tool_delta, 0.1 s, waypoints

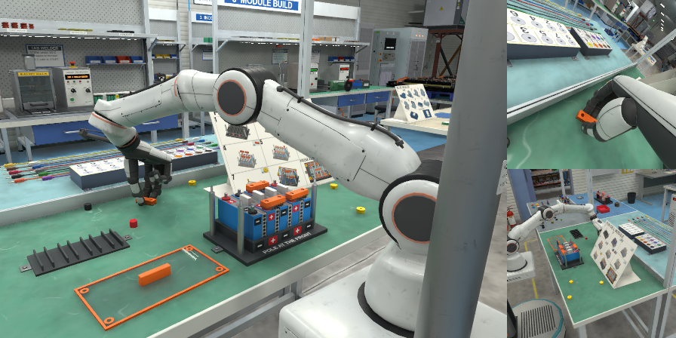R -318 416 1052, 0 100 0, 39 0 92, 18, tips 21 45 177, 34 84 179, 9 84 179, -14 57 94, -30 56 84. Base. Camera 438, 0 30 95, 100 -1 0

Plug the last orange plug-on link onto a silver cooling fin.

R500500501500500500485t501517495i498493497m499493496r500500498l500500499 B500500500
